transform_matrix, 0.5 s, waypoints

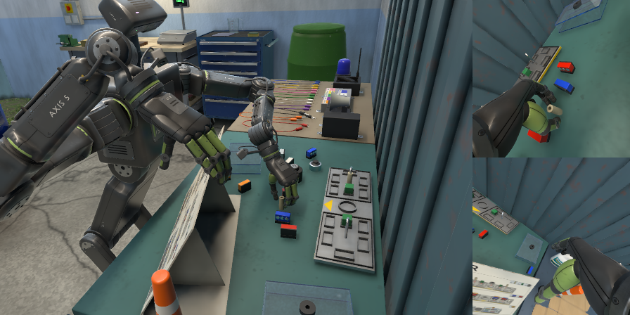R 381 -382 376, 0 0 -100, 100 0 0, 96, tips 15 -12 123, 21 106 124, 4 106 125, -13 107 122, -28 104 102. L 463 23 34, 0 1 -100, -86 51 0, 32, tips 15 -23 124, 24 -70 126, 6 -70 125, -10 -40 66, -22 -39 60. Base. Camera 617 -826 660, -29 83 -48, 95 31 -5
right matrix: 0.000 1.000 -0.002 0.381 1.000 0.000 0.002 -0.382 0.002 -0.002 -1.000 0.376; gripper: 0.096; thumb: 0.015 -0.012 0.123; index: 0.021 0.106 0.124; middle: 0.004 0.106 0.125; ring: -0.013 0.107 0.122; little: -0.028 0.104 0.102
left matrix: -0.515 -0.857 0.003 0.463 -0.857 0.515 0.006 0.023 -0.007 0.001 -1.000 0.034; gripper: 0.032; thumb: 0.015 -0.023 0.124; index: 0.024 -0.070 0.126; middle: 0.006 -0.070 0.125; ring: -0.010 -0.040 0.066; little: -0.022 -0.039 0.060
base: 0.000 0.000 0.000

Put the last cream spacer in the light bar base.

right matrix: 0.000 1.000 -0.001 0.381 1.000 0.000 0.002 -0.382 0.002 -0.001 -1.000 0.376
left matrix: -0.515 -0.857 0.004 0.463 -0.857 0.515 0.005 0.022 -0.007 -0.001 -1.000 0.029; gripper: 0.026; thumb: 0.015 -0.028 0.124; index: 0.024 -0.064 0.126; middle: 0.006 -0.065 0.125; little: -0.021 -0.039 0.060
